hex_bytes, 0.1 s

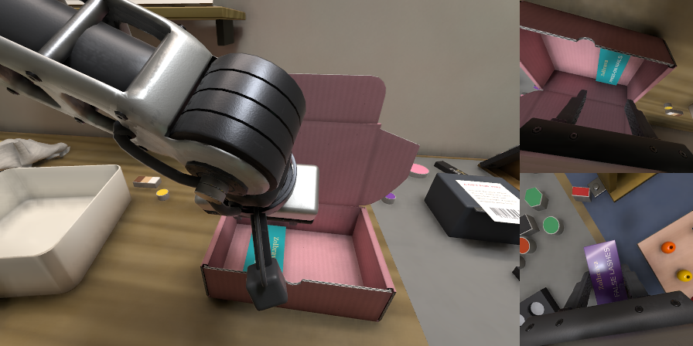R 769 315 146, 12 96 25, 90 0 -44, 50. L 8 221 245, 9 82 57, -99 0 15, 67. Base. Head 3 32. Camera 330, 0 53 85, 100 0 0

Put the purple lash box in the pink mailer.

82180178B8008008008EA7F184D7F17E4832799651800800800800800
